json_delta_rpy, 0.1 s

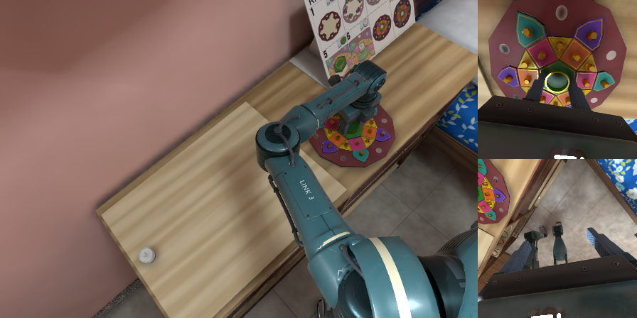R 371 -189 1053, 0 0 -100, 0 -100 0, 110. L 525 92 852, -1 -1 -100, 47 -88 0, 44. Base. Camera 45 357 1668, 44 8 -89, -5 -99 -11

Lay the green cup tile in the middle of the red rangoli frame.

{"left": {"grip": 0.34}}
